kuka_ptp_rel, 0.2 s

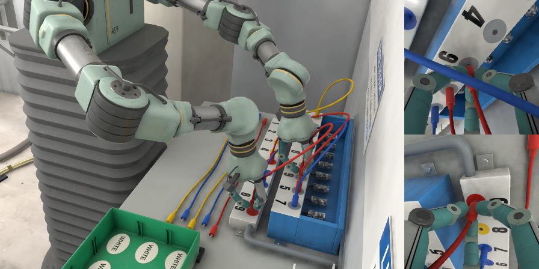R joints 74 40 -97 96 -136 76 80, 552 -206 68, 23 6 -97, -75 64 -14, 12, tips 0 -13 146, 13 7 147, -12 6 146. L joints 78 -9 -92 45 -136 83 99, 645 -88 117, 29 -4 -96, 42 90 9, 12, tips 0 13 146, 13 -7 147, -12 -7 146. Torso joints 463. Base. Camera 675 -996 730, -27 81 -52, 94 33 4

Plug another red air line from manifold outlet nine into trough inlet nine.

R: PTP_REL {A1 1.50, A2 -3.09, A3 -0.93, A4 -5.81, A5 5.75, A6 3.65, A7 -5.93}
R: GRIP(7.8)
L: PTP_REL {A1 -0.48, A2 0.76, A3 1.38, A4 -0.35, A5 1.39, A6 -0.88, A7 -1.12}
L: GRIP(0.0)
